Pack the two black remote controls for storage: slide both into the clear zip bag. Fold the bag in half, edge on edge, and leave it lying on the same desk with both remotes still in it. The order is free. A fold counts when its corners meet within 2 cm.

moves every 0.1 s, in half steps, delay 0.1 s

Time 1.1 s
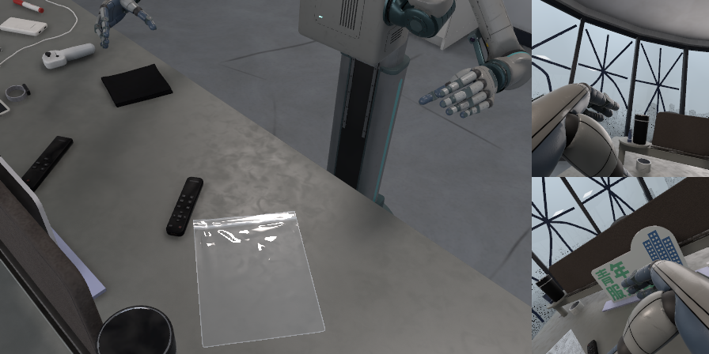C544 R425658534553531421418493443093t515490622i521603619m504605623r487605619l472601598e462658660 L580645455410535474502562578093t515510622i521397619m504395623r487394619l472398598e584584522

hold
R500504500 L500504500
R500514500e500516500 L500516500e500516500
R500530500e500532500 L500530500e498532501
R500542500e500542500 L500542500e500542500
R498552501e500544500 L500550500e507544495
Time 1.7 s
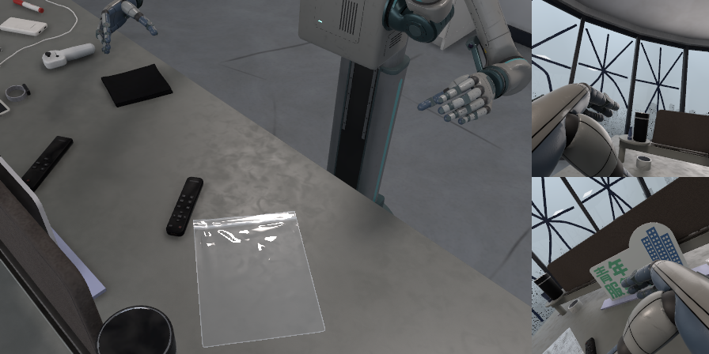C544 R425664534553531421418493443093t515490622i521603619m504605623r487605619l472601598e462664660 L580651455410535474502562578093t515510622i521397619m504395623r487394619l472398598e584590522

R500550500e500544500 L500550500e507544495
R500548500e500544500 L500548500e503544497
R500542500e500542500 L500542500e500542500
R500542500e500542500 L500542500e500542500
R500544500e500542500 L500542500e500542500
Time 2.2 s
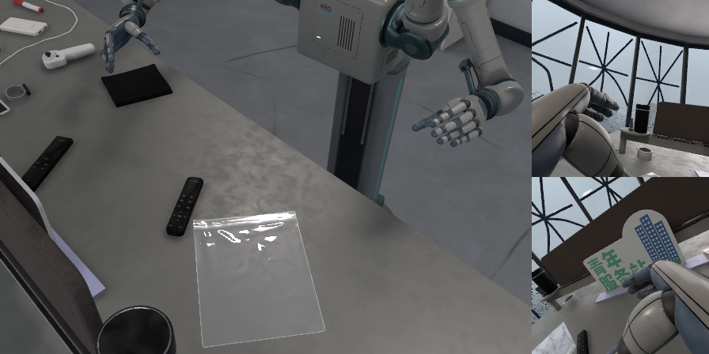C544 R425677534553531421418493443093t515490622i521603619m504605623r487605619l472601598e462676661 L580664455410535474501562578093t515510622i521397619m504395623r487394619l472398598e585602521

R500542500e500542500 L500542500e500542500
R500540500e500540500 L500540500e498542501
R500538500e500540500 L500538500e496542501
R500532500e499540498 L500532500e493540505
R500522500e499532498 L500522500e491532510
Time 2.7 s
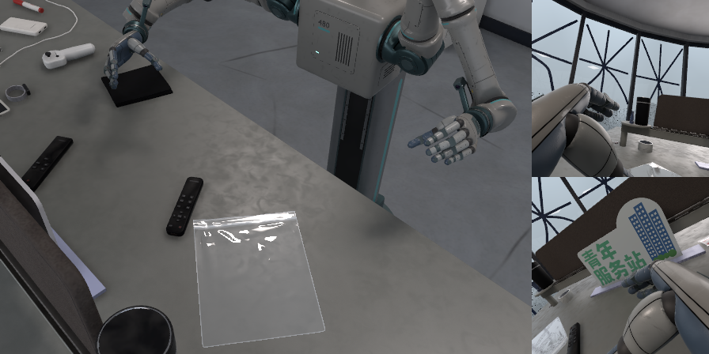C544 R425687534553531421418493443093t515490622i521603619m504605623r487605619l472601598e462685661 L580674455410535474501562578093t515510622i521397619m504395623r487394619l472398598e585611521

hold
R500500500 L500500500
hold
hold
hold
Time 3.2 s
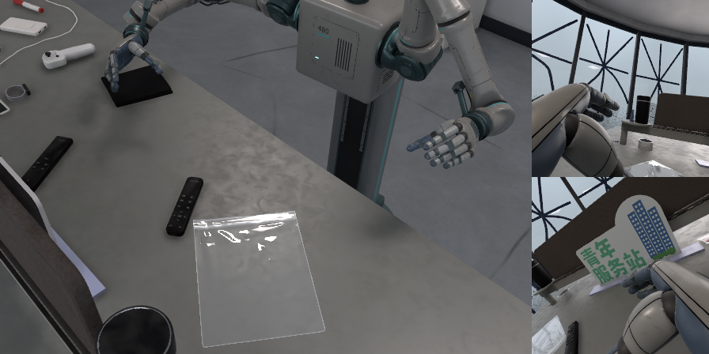C544 R425689534553531421418493443093t515490622i521603619m504605623r487605619l472601598e462689660 L580676455410535474502562578093t515510622i521397619m504395623r487394619l472398598e584615522

hold
Ri498500500m500490501r500496501
Ri497500500m500468497r500473503l501488505
Ri495500500m501443480r501445490l504462505
Rm502447469r503438468l508441489
Rm501466472r504454457l509446470
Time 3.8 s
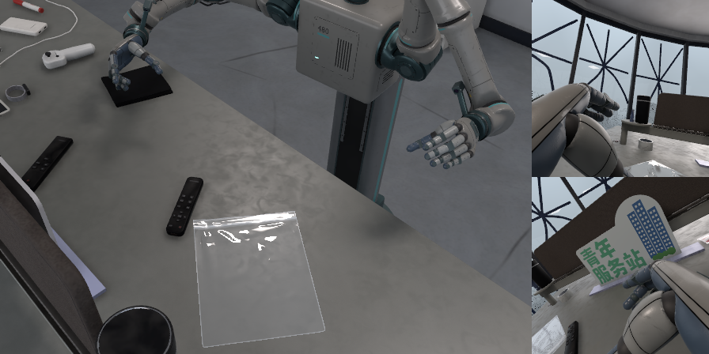C544 R425689534553531421418493443073t515490622i517603619m505552608r488553612l474565604e462689660 L580676455410535474502562578093t515510622i521397619m504395623r487394619l472398598e584615522

Rr503479471l507469472
Rm501494492r501493484l504490483
Rm501496494r500499495
Rr500499496l502499498
Rm500499497l501499498 Li499500500m500510501r500504501
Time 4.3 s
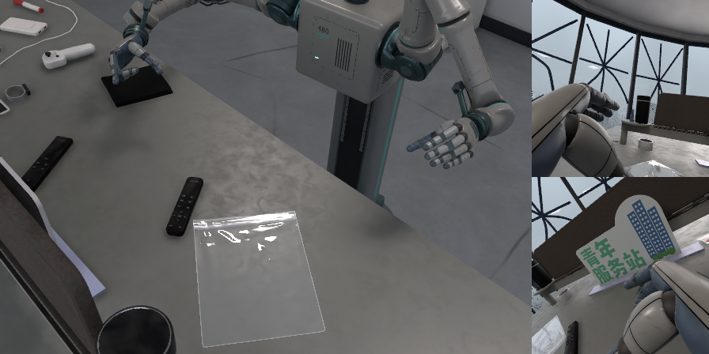C544 R425689534553531421418493443065t515490622i516603619m506536588r491532579l481534575e462689660 L580676455410535474502562578093t515510622i521397619m504395623r487394619l472398598e584615522

Rl501499497 Li497500500m500532497r500527503l501512505
Li495500500m501557480r501555491l504538505
Rl502499498 Lm502553469r503563468l507559489
Rl502500498 Li497500500m501534472r504547457l508554470
Lr502521471l506533469
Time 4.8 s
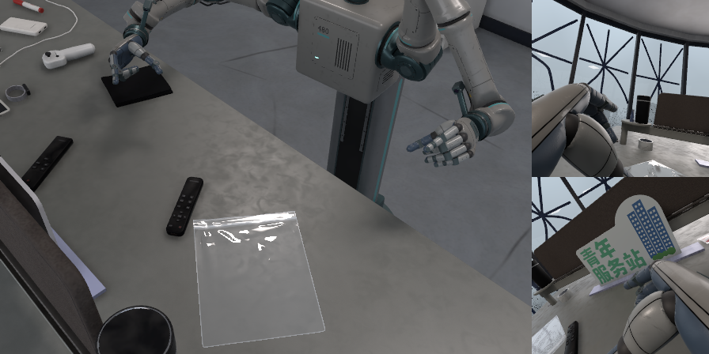C544 R425689534553531421418493443065t515490622i516603619m506536587r491531578l481532573e462689660 L580676455410535474502562578070t515510622i517397619m505454601r489457603l477446599e584615522

Lm501506492r501506485l504511483
Rl501500499 Lm501503494r500501495l502502496
Lr501501495l501501497
L497502497497500499500m500501497r500501497l501501498
L492508490495498498500l501500498
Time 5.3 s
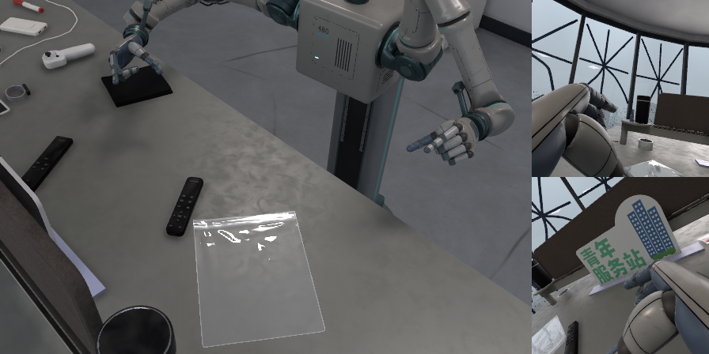C544 R425689534553531421418493443065t515490622i516603619m506536587r491531578l481532571e462689660 L580676454410535474502563578065t515510622i516397619m506463587r491469579l481468573e584615522

L484514482492498497500r500500499l501500498
L478522477490498496500e507506480
L471526471485496495500e512508476
L463530465483492494500e510512470
L456536459482488492500e510514466
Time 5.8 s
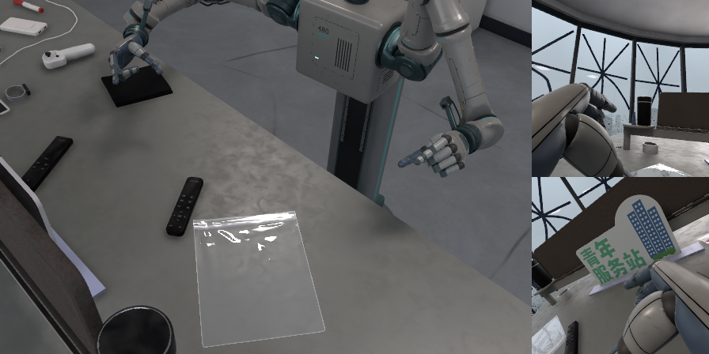C544 R425689534553531421418493443065t515490622i516603619m506536587r491531578l482532571e462689660 L573682447413535466502572570065t515510622i516397619m506464587r491469578l481468571e586617516

L449540458480486493500e513518463
L444544456480482493500e514522460
L438546453482478492500e515526457
L435544455484474491500e517528457
L434544457486470493500e520530458
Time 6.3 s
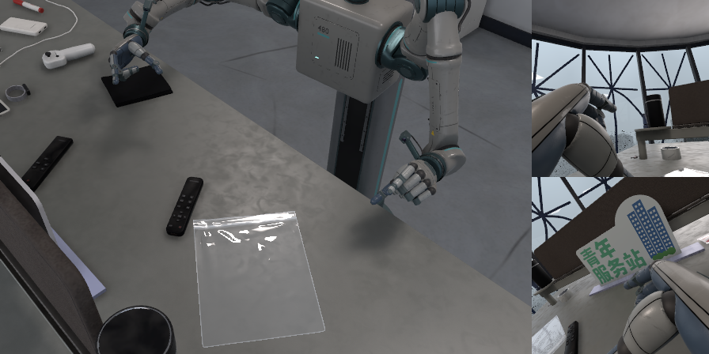C544 R425689534553531421418493443065t515490622i516603619m506536587r491531578l482532571e462689660 L560692435421533449497582557065t515510622i516397619m506464587r491469578l481468571e589622507

L433544460493466492500e522534457
L434542464499464492500e522534459
L434540470506462489500e525536460
L439538477515462488500e528538463
L443534482522464489500e530538467
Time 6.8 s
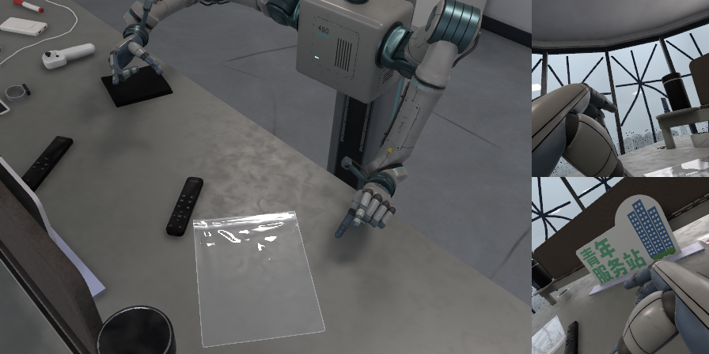C544 R425689534553531421418493443065t515490622i516603619m506536587r491531578l482532571e462689660 L541705424448540425485583554065t515510622i516397619m506464587r491469578l481468571e596633493

L446528489530468488500e531538470
L448522495534474489500e535536473
L453516501539482491500e534536478
L455510507542488492500e536536482
L459500512541492495500e535534484
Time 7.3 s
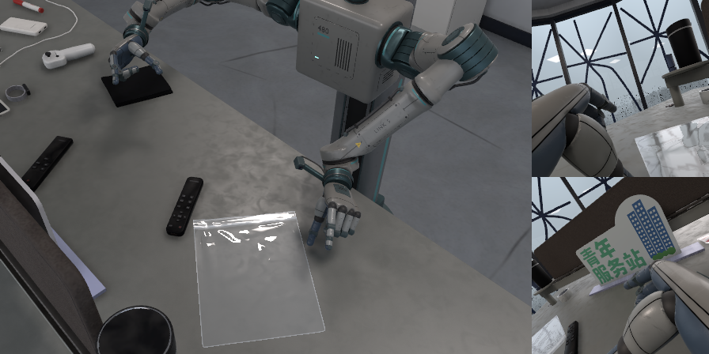C544 R425689534553531421418493443065t515490622i516603619m506536587r491531578l482532571e462689660 L528712423469567433478564574065t515510622i516397619m506464587r491469578l481468571e604643486

L462492513540498497500e533532487
L465486514537504500500e532528489
L471480514534508504500e531526492
L475476514530510505500e528524493
L479474513524510506500e522520496
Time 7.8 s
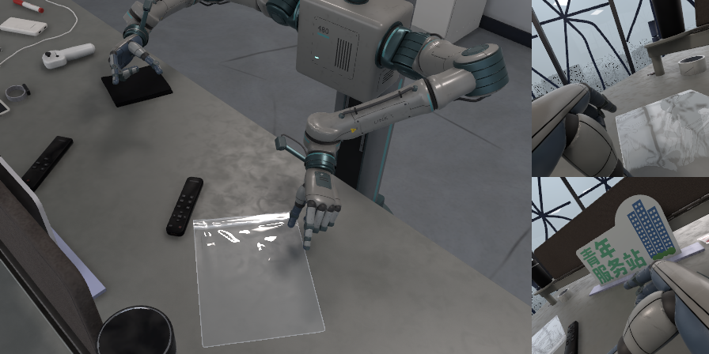C544 R425689534553531421418493443065t515490622i516603619m506536587r491531578l482532571e462689660 L520709427468584457479538590065t515510622i516397619m506464587r491469578l481468571e611650484

L483474511519510505500e520518496
L488476507515508505500e516514498
L491482506510506504500e513510499
L495490504507504502500
L498496501503502501500
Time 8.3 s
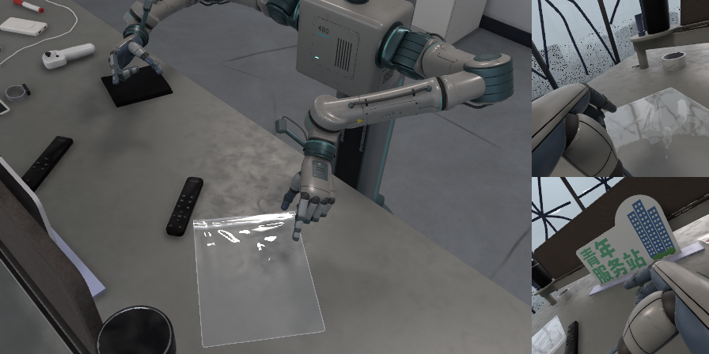C544 R425689534553531421418493443065t515490622i516603619m506536587r491531578l482532571e462689660 L516704430462588472485524596065t515510622i516397619m506464587r491469578l481468571e616654483

hold
hold
hold
R499496498498500501500
R499486492497500503500
R500474483494502507500
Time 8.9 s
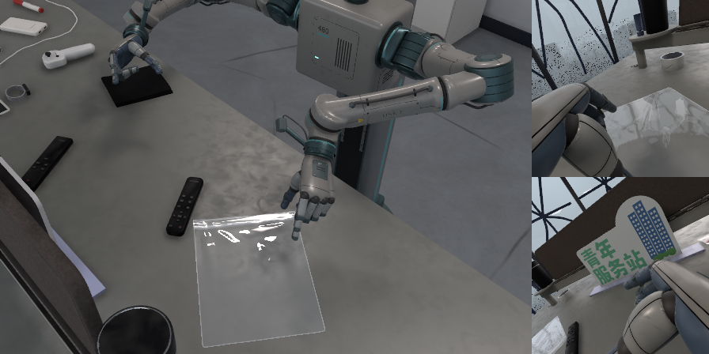C544 R424688533553530420418492443065t515490622i516603619m506536587r491531578l482532571e462688660 L516703431461588473485523596065t515510622i516397619m506464587r491469578l481468571e616654483

R500464474493502509500
R501456465492504512500
R503448454488504513500
R507446441488506513500e478442466
R511446429489508515500e478442455
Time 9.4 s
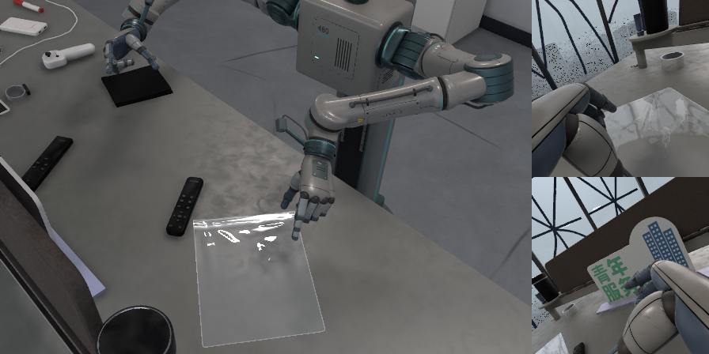C544 R425675522546528416418477447065t515490622i516603619m506536587r491531578l482532571e457676654 L516703431461588473485523596065t515510622i516397619m506464587r491469578l481468571e616654483

R521452416491510514500
R527456405493514514500
R535470398495516509500e481442419
R542486393499520503500e484450410
R544510399507524495500e489456407
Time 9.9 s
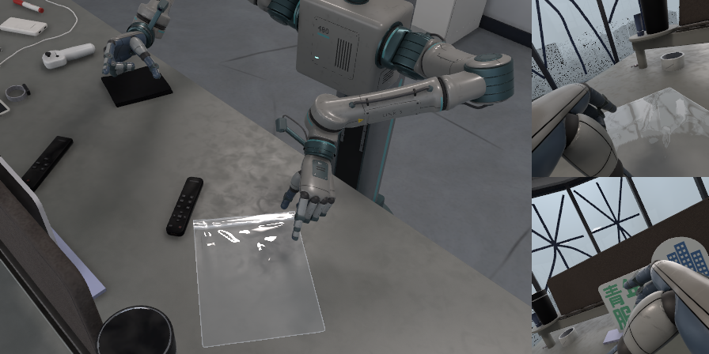C544 R432666496533528410415467459065t515490622i516603619m506536587r491531578l482532571e452660634 L516703430461588473485524596065t515510622i516397619m506464587r491469578l481468571e616654483

R543528414510528487500e495464412
R542540432514532481500e501470416
R538548448517534478500e506476422
R535554463520536479500e510478427
R535556475521536483500e513480430
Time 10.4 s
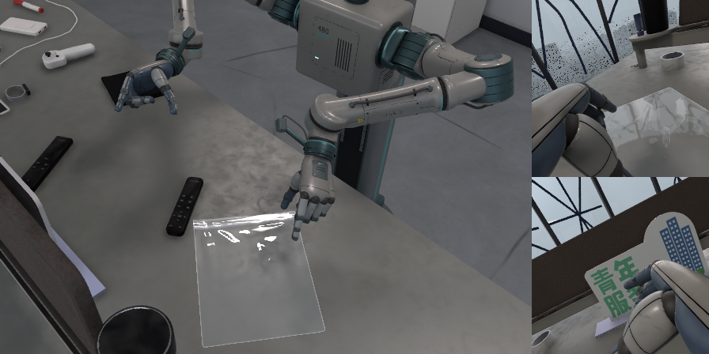C544 R442677479512537408403486482065t515490622i516603619m506536587r491531578l482532571e452652612 L516703430461588473485523596065t515510622i516397619m506464587r491469578l481468571e616654483

R539554485524534484500e517480433
R542554492525530488500e517486435
R546548497526526490500e521486438
R548546501527524492500e522488442
R549540504526520494500e524492445
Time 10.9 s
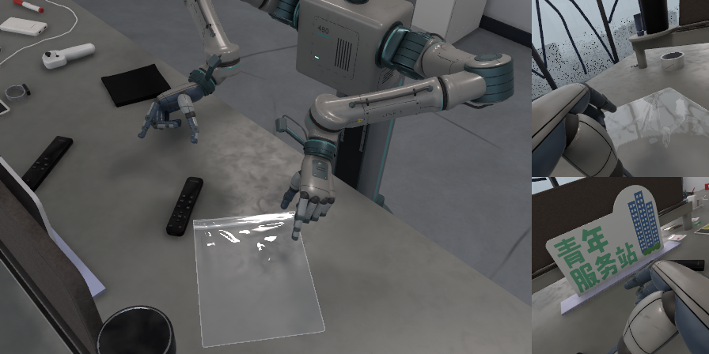C544 R453692477493557418400498507065t515490622i516603619m506536587r491531578l482532571e457648595 L516703430461588473485523596065t515510622i516397619m506464587r491469578l481468571e616654483

R548536507524516495500e520496453
R543530506519512494500e519498460
R535524506516508496500e516498470
R526516505512506497500e513498478
R517510504508504499500e507500486
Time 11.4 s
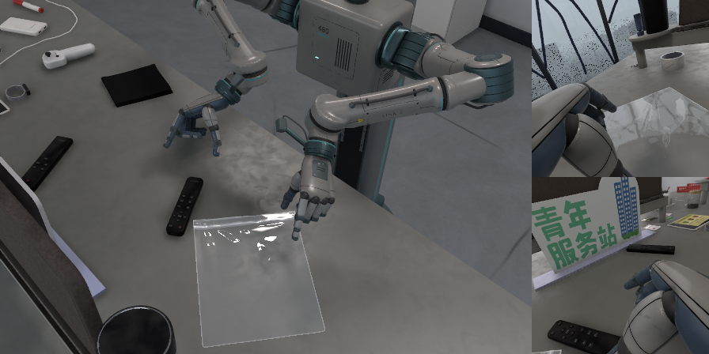C544 R463699479487570430402500517065t515490622i516603619m506536587r491531578l482532571e461648586 L516703430461588473485523596065t515510622i516397619m506464587r491469578l481468571e616654483

R507506502504502499500
hold
hold
R500498500
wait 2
R499506498t500510500i499492502 Lt500490500i500508502
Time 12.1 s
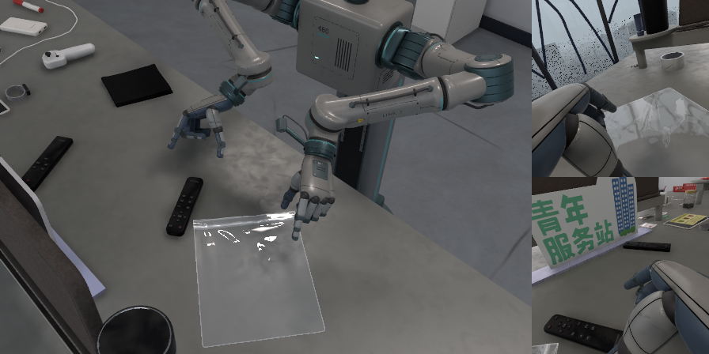C544 R464700480487572432402500519065t515490622i516603619m506536587r491531578l482532571e462648585 L516703430461588473485523596065t515510622i516397619m506464587r491469578l481468571e616654483

R498516494t500512500i499489503 Lt500488500i500511503
R498528490t500511500 Lt500489500
R499538486t500509500i500492502 Lt500491497i499507501
R498540484t500505500i500497501 Lt500489489i499510494
R496538484i500496501 Lt500489487i501513484
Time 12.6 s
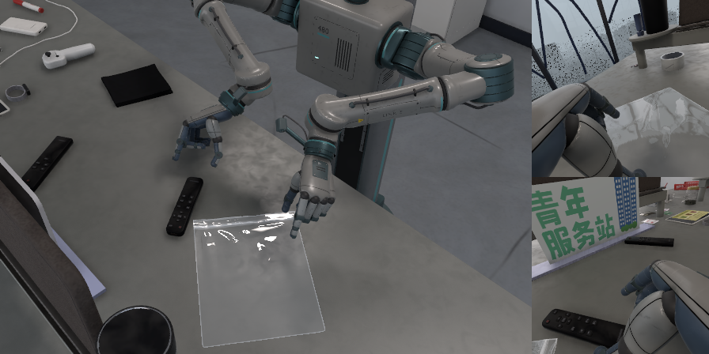C544 R464708477487572432402500519044t515505622i515590622m506536587r491531578l482532571e463652581 L516703430461588473485523596041t515493619i515411621m506464587r491469578l481468571e616654483

R497530488t500499500i500499500 Lt501490487i502511484
R500522494t500507500i500490501m500500499r500500498l501500499 Lt501495494i502507489
R499510498t500502500i500499500m500501500r500501500l501500500 Lt501495496
Rt500510500i500489501m500499499r500500498l501500499 Lt500496499i500501500r500500499
R500500500t500498500i500504500m500500501r500500501l500500501 Lt501489497i501508497m500501496r500501496l501500497
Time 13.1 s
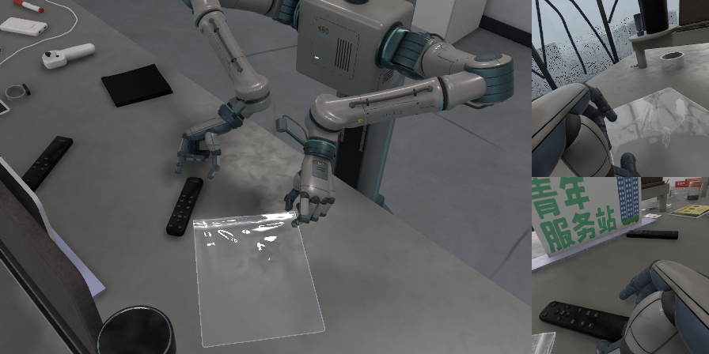C544 R463713475487572432402500519036t515510622i515584623m506536586r491532578l482532570e463654579 L516703430461588473485523596023t516482606i517423606m506464587r491469578l481468571e616654483

Lt500499500i500500499m501500500r500500499l501500500
R499502498t500496500i500505500 L500502500t499508503i499494504m500500501
R499504496 L498506501503504501500t499516512i498484515r500500502
R496508491 L494512502505506502500t499527515i499473513r500500501
R493516483 L491520504510510504500t499523512
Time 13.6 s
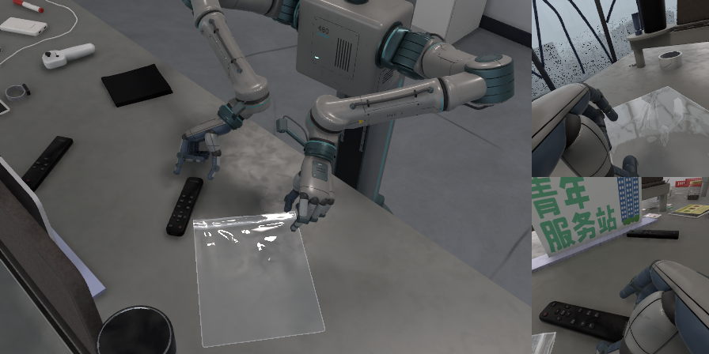C544 R463713474487572432402500519039t515508622i515587623m506536587r492531578l481532571e463654578 L515704431460588475487522597034t516488613i515415615m506464587r491469578l482468570e616654483

R491522478 L485528506515516505500t499517505
R490526476501498502500 L481538506517520506500t500507501
R490528476 L477542507520522507500
R492528480500500500500 L480540508521520509500t500501500
R495526487 L481534507516518509500
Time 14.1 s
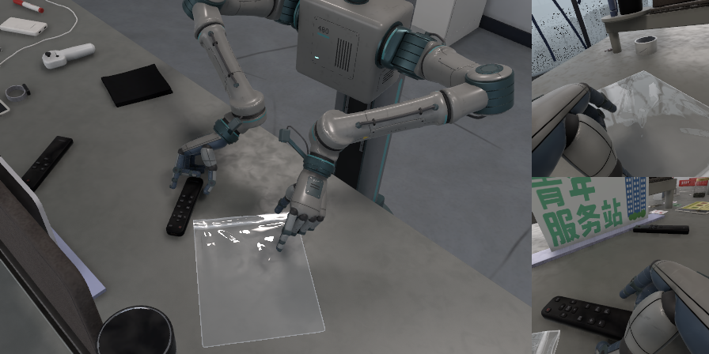C544 R461721468487572432402499518039t515508622i515587623m506536587r492531578l481532571e464660573 L510715434453588498504505600064t515509622i516397618m506464587r492469578l482468570e618661481

R499520492 L487522505511514506500
R499520498 L493514503508508503500
R499524498 L496510500
R499526498 L497506499502502499500
hold
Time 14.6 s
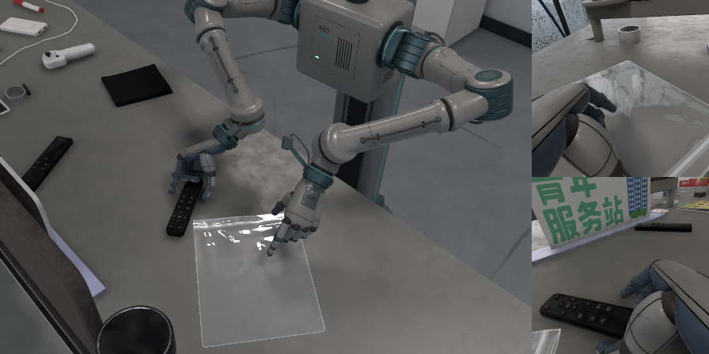C544 R460722467486572432402498518039t515508622i515587623m506536587r491531577l481532570e465661571 L508718435450587507511499599064t515510622i516397618m506464587r492469578l482468570e617663481

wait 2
Rr500501502
L497504497
Rr500502502 L496506495
L495508493
L496506495
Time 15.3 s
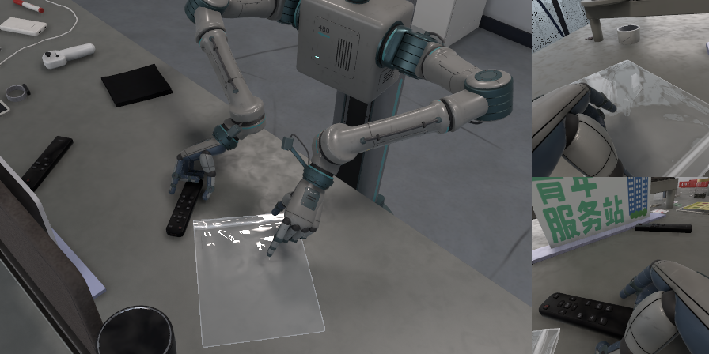C544 R460722467486573433402498518039t515508622i515587623m506536587r491531577l481532570e465661571 L508718435450587507511499599064t515510622i516397618m506464587r492469578l482468570e617663481

hold
Rr501501503
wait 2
R500514500r500502503
R500504500t500504500i500494501r500501502l501501500
R499502498r500500501
Ri500494500
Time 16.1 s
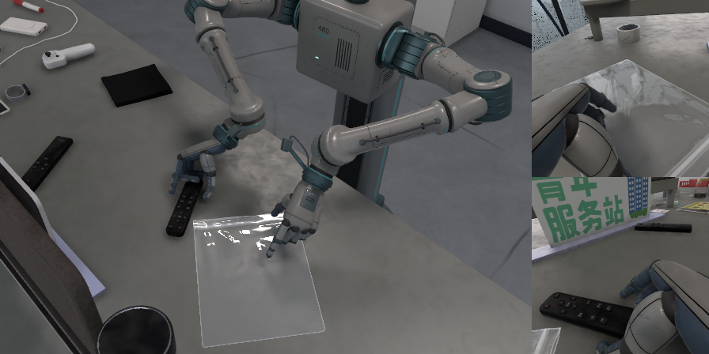C544 R461722467487573433402499518036t515509622i516584623m506536587r491532578l481532571e465660571 L507719434451587507511499599064t515510622i516397618m506464587r492469578l482468570e617663481

Rr500500499
Rt500501500i500498500
Rt500502500i500494500
Rt500504500
Rt500505500
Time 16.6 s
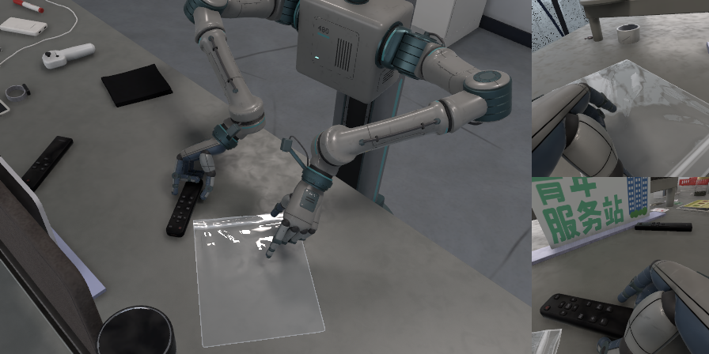C544 R460722467487572432402499518029t515513622i516577623m506536587r491532578l482532570e465661572 L507718434450587507511499599064t515510622i516397618m506464587r492469578l482468570e617663481

Ri499495500
Rt500503500
Rt500502500i500494500
Rt500503500i500497500
Rt500505500
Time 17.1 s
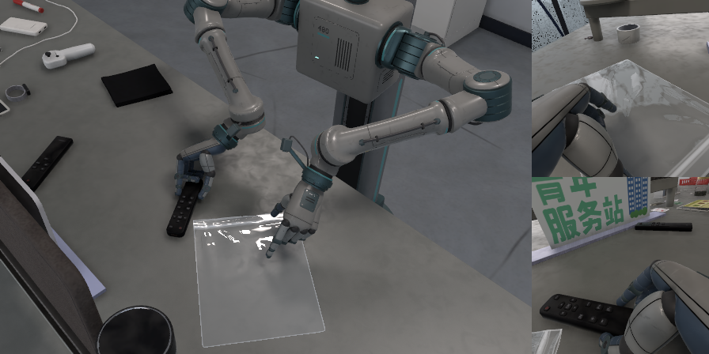C544 R460722467487572432402499518021t515518622i515571623m506536587r491532578l482532570e465661572 L507719434451587507511499599064t515510622i516397618m506464587r492469578l482468570e617663481

Rt500507499i501491499m500500499
Rt501520495i503477495m500499496r500499497l501499498
Rt503532488i506464488m500498496r500499496l502499496
Rt504536486i507461486m500498496r500499496
Rt503537485i507461485m500498496r500499496l502500496
Rm500498496r500499496l501499496
Rm500499496r500499496l501499496
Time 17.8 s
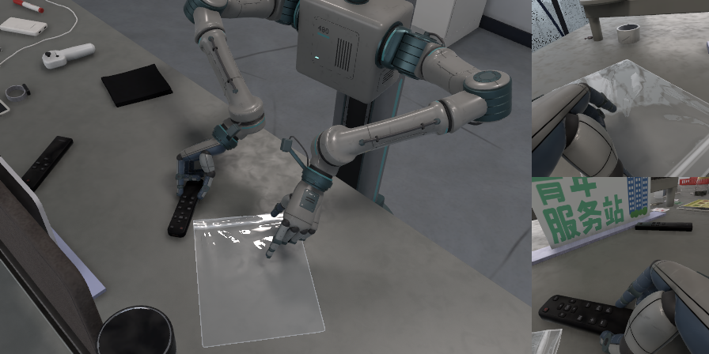C544 R460722467487572432402499518016t516519622i515568623m506534581r492530573l483531564e465661572 L507719434451587507511499599064t515510622i516397618m506464587r492469578l482468570e617663481

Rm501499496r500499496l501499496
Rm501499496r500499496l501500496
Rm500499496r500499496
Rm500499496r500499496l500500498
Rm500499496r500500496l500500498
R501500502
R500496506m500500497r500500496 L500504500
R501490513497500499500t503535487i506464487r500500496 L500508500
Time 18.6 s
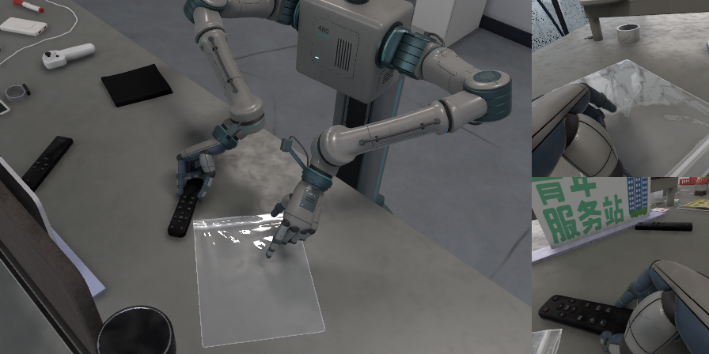C544 R461722467487572432402499518015t515519622i515568623m507532573r492529566l483530557e465660572 L507719434451587507511499599064t515510622i516397618m506464587r492469578l482468570e617663481

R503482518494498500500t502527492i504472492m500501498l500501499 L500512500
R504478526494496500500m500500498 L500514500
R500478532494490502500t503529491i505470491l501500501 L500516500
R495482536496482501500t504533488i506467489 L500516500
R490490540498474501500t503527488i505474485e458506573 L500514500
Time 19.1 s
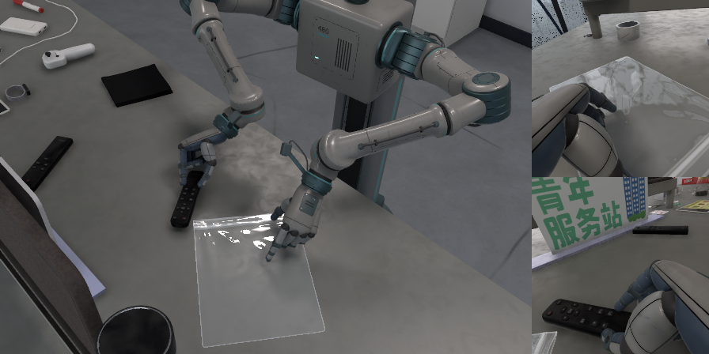C544 R461717473489569429401500514000t516534619i518550619m507532570r492529564l483531556e461657578 L507722434450587507511499599064t515510622i516397618m506464587r492469578l482468570e617664480

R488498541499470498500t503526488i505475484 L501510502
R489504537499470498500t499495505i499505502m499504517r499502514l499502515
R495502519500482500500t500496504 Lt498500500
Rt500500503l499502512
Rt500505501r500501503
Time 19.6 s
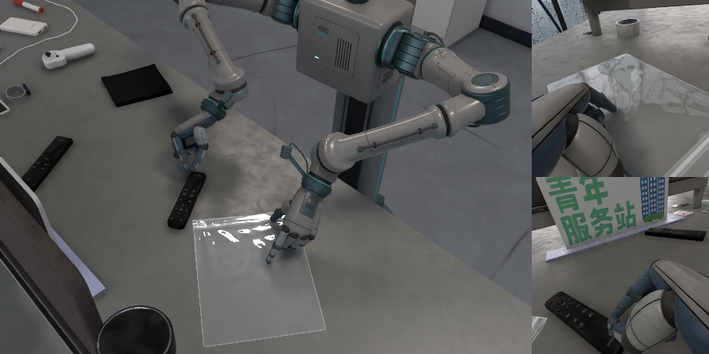C544 R460716482506569427400500491000t515536622i518551620m506535584r491531577l482532569e452659596 L507723435450587507511498599065t517510622i516397618m506464587r492469578l482468570e617664480

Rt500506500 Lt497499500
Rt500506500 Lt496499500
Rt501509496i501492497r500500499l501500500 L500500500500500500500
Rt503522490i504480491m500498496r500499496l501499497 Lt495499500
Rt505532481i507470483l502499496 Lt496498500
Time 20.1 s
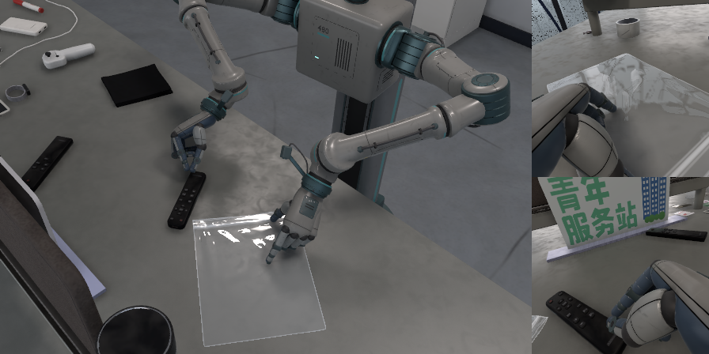C544 R459716482506569428400500491000t515540623i517552620m506537587r491531578l482532570e452659596 L507723435450586508511498599065t516511622i516397618m506464587r492469578l482468570e617664480

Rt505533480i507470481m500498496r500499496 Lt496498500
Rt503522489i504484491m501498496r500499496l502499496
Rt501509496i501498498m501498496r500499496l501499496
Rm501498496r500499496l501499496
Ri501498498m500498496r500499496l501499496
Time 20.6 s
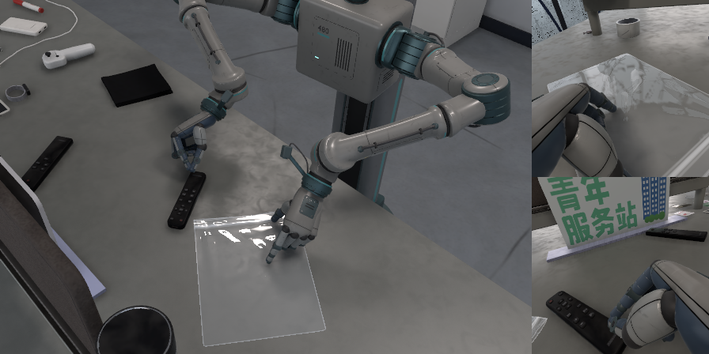C544 R459716482506569428400500491000t514540622i518549619m506536584r492530573l483530563e452659596 L507723435450586508511498599065t515510622i516397618m506464587r492469578l482468570e617664480

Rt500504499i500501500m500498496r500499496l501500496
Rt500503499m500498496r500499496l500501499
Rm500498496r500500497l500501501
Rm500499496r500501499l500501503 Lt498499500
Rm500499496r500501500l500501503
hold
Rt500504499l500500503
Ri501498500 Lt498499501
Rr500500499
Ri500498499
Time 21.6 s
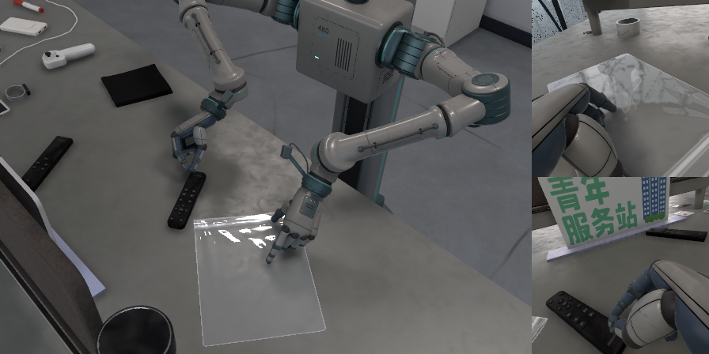C544 R460716482506569428400500491000t514541622i518552619m506534579r492530570l483531562e452659596 L507723435450586508511498599065t515510622i516397618m506464587r492469578l482468570e617664480

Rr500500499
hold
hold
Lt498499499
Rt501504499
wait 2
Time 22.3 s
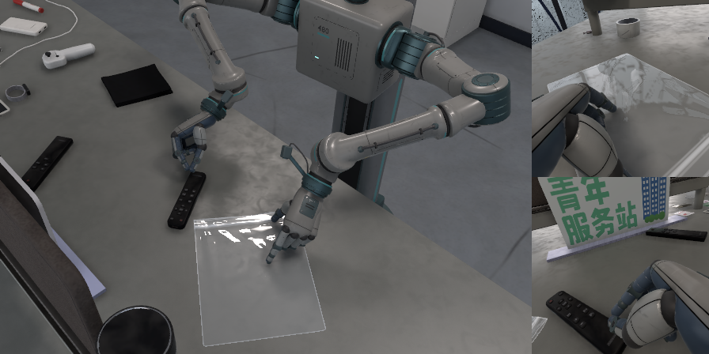C544 R459716482506569428400500491000t515541622i518552619m506534579r492530570l483531563e452659596 L507723435450586508511498599065t515510622i516397618m506464587r492469578l482468570e617664480

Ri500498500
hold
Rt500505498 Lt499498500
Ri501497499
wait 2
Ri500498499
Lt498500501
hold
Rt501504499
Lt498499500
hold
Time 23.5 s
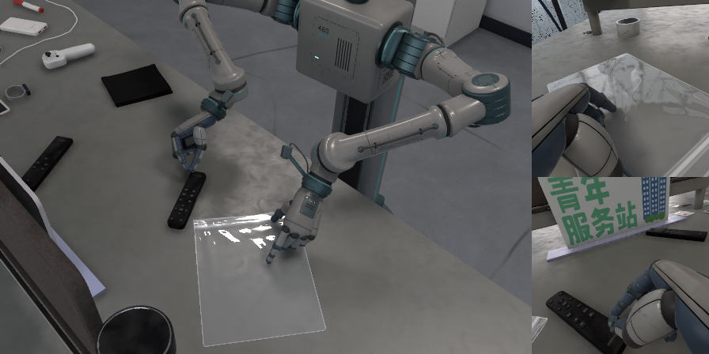C544 R459716482506569428400500491000t515541622i518552619m506535579r492530570l483531563e452659596 L507723435450586508511498599065t515510622i516397618m506464587r492469578l482468570e617664480

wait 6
Rt500501499i500501500m500499500r499500500l501501502
Rt500487501i498515503m500500504r499501503l500501502
Rt500472502i497531504m500501506r499502504l500501505
Rt500468500i497533502m500502507r500501503l499501505
Rm500501503r500501503l500501504
Rt500489498m500501503r500500502
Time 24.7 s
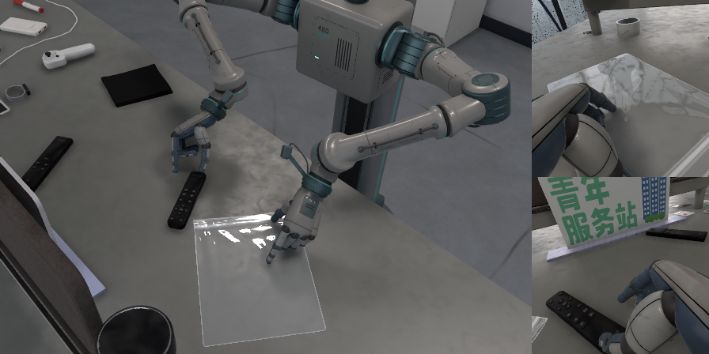C544 R459716482506569428400500491035t515511623i515585623m506536585r491531575l482532568e452659596 L507723435450586508511498599065t515510622i516397618m506464587r492469578l482468570e617664480

Rt500497499r500500502l500501502
hold
R501500497500502500500r500500501 Lt497499500
R504500494502506499500r500500501l501500501 L500504500
R506502489504512500500 L500506500
R510502483504520500500 L500508500
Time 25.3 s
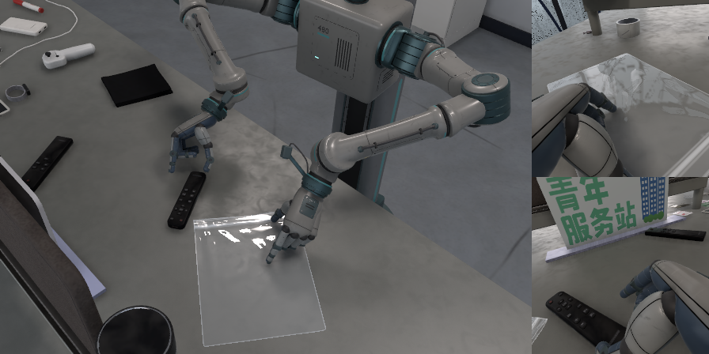C544 R460716481505569428400500493040t515507622i515588622m506536587r491531578l481533569e453659594 L507723435450586508511498599065t515510622i516397618m506464587r492469578l482468570e617664480

R513504478506526500500l500500501 L500510500
R514506475506528500500 L500510500497500499500
R512508476506526500500 L500512500t496499500
R509512479506522498500
R504516483504514499500
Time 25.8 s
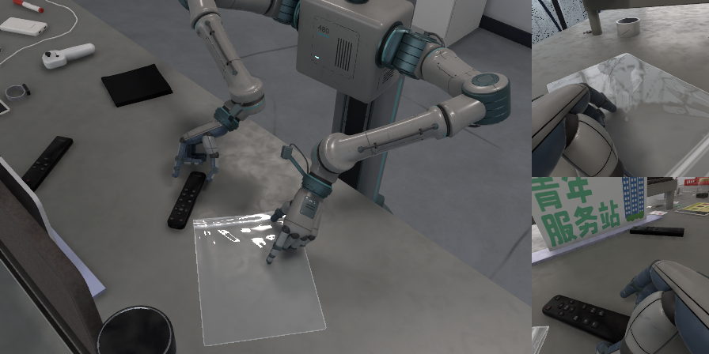C544 R462718475488573433402500517040t515507622i515588622m506536587r491532578l482532570e463656577 L508724435450586508511498599066t517511622i516397618m506464587r492469578l482468570e617664480

R502520488 Lt494498500
R500520494 Lt493498499
R499516496
R499512496 Lt492498500
R499510498 Lt492498500
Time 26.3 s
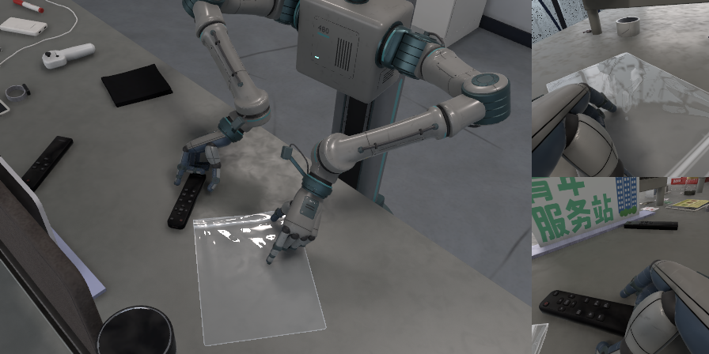C544 R463722473486574434402500522040t515507622i515588622m506536587r491532578l482532570e464658574 L508724435450586508511497599066t517511621i516397618m506464587r492469578l482468570e617664480

hold
Lt491498500
hold
R499510498500502500500
Lt490498499
hold
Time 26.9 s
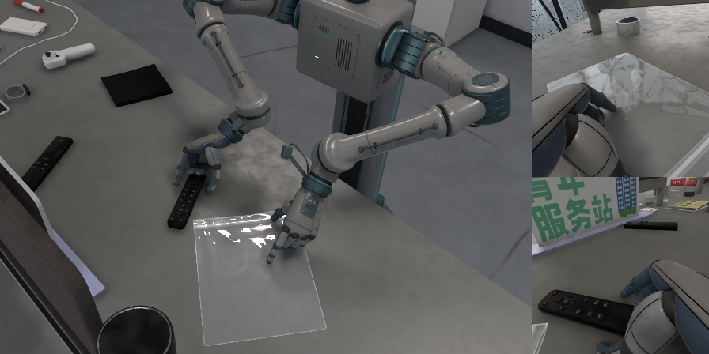C544 R463722473484574434403499522040t515507622i515588622m506536587r491531578l482532570e465658573 L508724435450586508511497599065t517511622i516397618m506464587r492469578l482468570e617664480

Lt490498499
L499512498
Lt490498500
Lt489498500
hold
hold
hold
Lt489497499
hold
hold
Lt488497499
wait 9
Lt489497499
hold
hold
hold
Lt490497500
hold
hold
hold
hold
